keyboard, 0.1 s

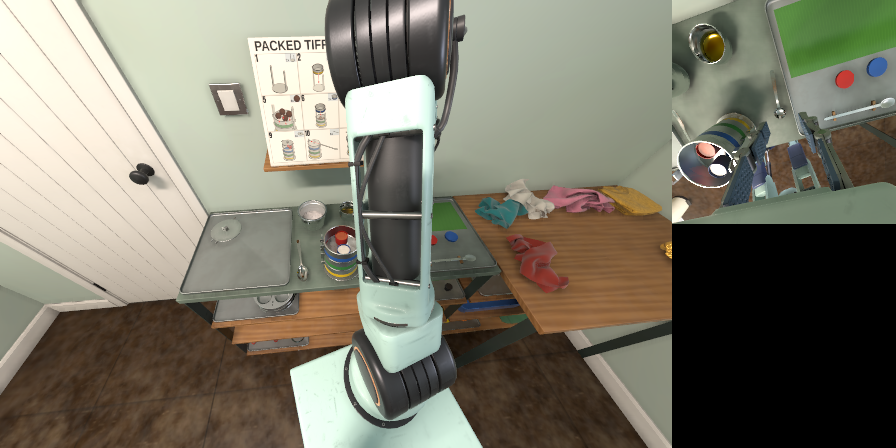R 189 516 492, 0 100 0, 100 0 8, 53. Base. Head -20 48. Camera 688, 0 74 67, 100 0 0

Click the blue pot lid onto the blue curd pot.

> d22 f5 w5 z5
